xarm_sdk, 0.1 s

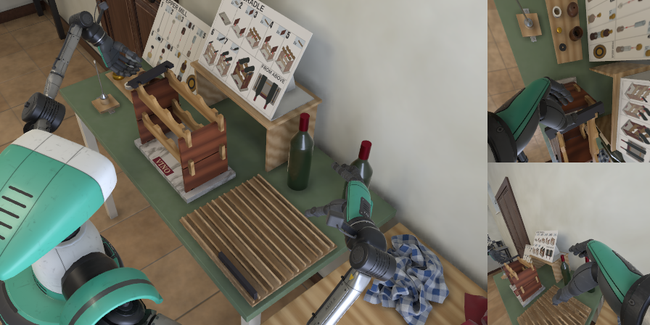R 511 -293 1315, -1 85 -53, 88 26 40, 96, tips 15 -12 123, 21 106 124, 4 106 125, -13 107 122, -28 104 102. L 529 597 1150, 58 -72 -39, -1 -48 88, 26, tips 15 -26 124, 21 -67 125, 4 -67 125, -12 -68 122, -28 -70 109. Base. Camera -35 -736 2087, 42 56 -71, 79 -61 0
right.set_servo_cartesian([510.9, -293.4, 1314.9, 142.6, -48.6, 136.2])
right.set_gripper_position(850)
right.move_thumb(14.9, -12.1, 123.1)
right.move_index(21.1, 105.7, 124.2)
right.move_middle(3.9, 106.3, 125.3)
right.move_ring(-12.5, 106.7, 121.6)
right.move_little(-28.1, 104.4, 102.2)
left.set_servo_cartesian([528.9, 596.6, 1150.5, 113.7, -16.3, 31.6])
left.set_gripper_position(229)
left.move_thumb(14.7, -26.3, 124.2)
left.move_index(20.9, -67.1, 125.4)
left.move_middle(4.0, -67.2, 125.2)
left.move_ring(-12.5, -67.7, 121.8)
left.move_little(-27.9, -69.9, 109.3)
base.move(0.0, 0.0, 0.0)

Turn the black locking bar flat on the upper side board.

right.set_servo_cartesian([511.1, -293.7, 1315.0, 142.5, -48.6, 136.2])
right.move_thumb(14.9, -12.0, 123.1)
left.set_servo_cartesian([530.7, 595.8, 1147.2, 107.3, -11.4, 34.4])
left.set_gripper_position(226)
left.move_thumb(14.7, -26.2, 124.3)
left.move_index(20.9, -67.5, 125.4)
left.move_ring(-12.4, -67.6, 121.7)
left.move_little(-27.8, -69.6, 109.3)
